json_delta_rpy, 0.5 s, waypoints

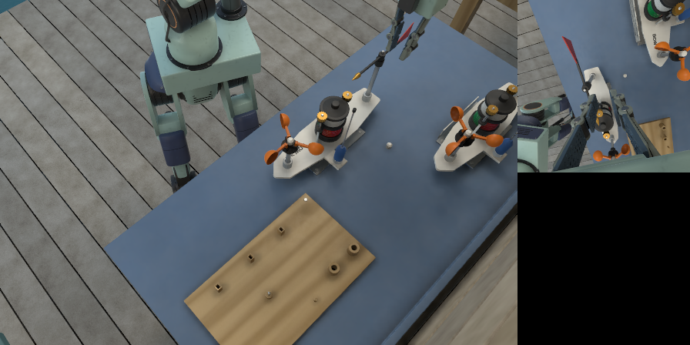R 300 426 292, 0 0 -100, 91 42 0, 26. Base. Camera 867 -96 1004, -45 15 -88, 31 95 0

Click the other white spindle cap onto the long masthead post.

{"arm": {"position": {"x": 87.2, "y": 13.2, "z": -157.6}, "rotation": {"roll": 0.0, "pitch": -0.1, "yaw": 0.0}, "grip": 0.32}, "base": {"forward": 0.1, "left": 0.1, "turn_left": 0.0}}
